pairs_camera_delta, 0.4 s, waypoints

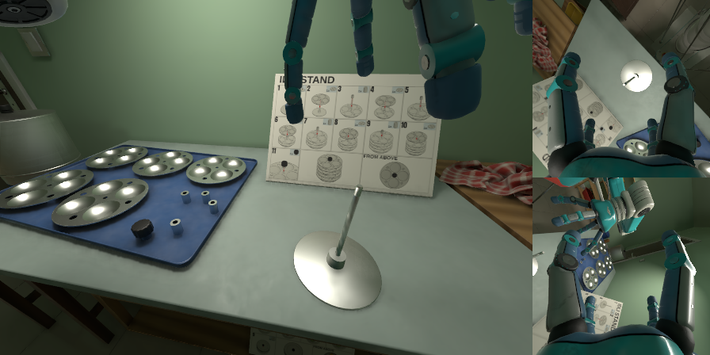R 242 -242 131, -99 13 6, -7 -82 56, 126, tips 0 -73 123, 72 0 123, 0 72 123, -72 0 123. L 90 -77 131, 42 78 46, -20 57 -80, 126, tips 0 73 123, 73 0 123, 0 -73 123, -73 0 123. Base. Head 10 31. Camera 275, 0 -86 -52

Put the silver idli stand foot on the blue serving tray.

R: position x=+0 y=+0 z=+0 rotation rx=+0.0 ry=+0.0 rz=+0.0 | L: position x=+4 y=+25 z=+28 rotation rx=+11.6 ry=-6.5 rz=+5.4 | base forward=+0 left=+0 turn_left=+0.0
